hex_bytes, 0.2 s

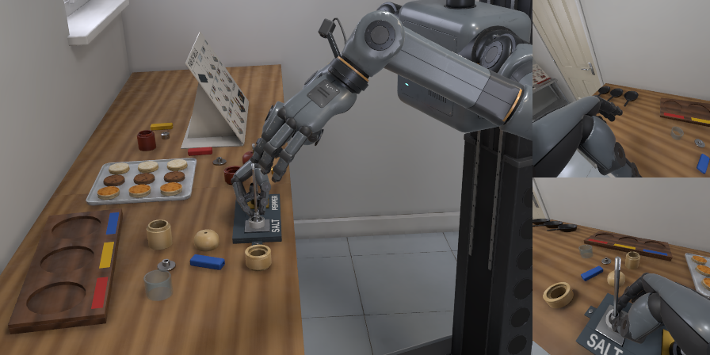R -64 707 1412, 16 86 -48, -99 13 -10, 0, tips 17 34 123, 24 58 125, 6 44 68, -13 41 60. L 13 405 1021, -29 89 35, 70 -5 71, 96, tips 17 13 122, 29 -106 123, 6 -107 125, -18 -107 121. Base. Camera 1610, -2 41 91, 100 6 0

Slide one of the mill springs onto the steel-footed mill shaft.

7FD802806800800800FFF7F47C480D80182F810800800800800800800800800800800800800000800800800800800800800800800800800800800800800
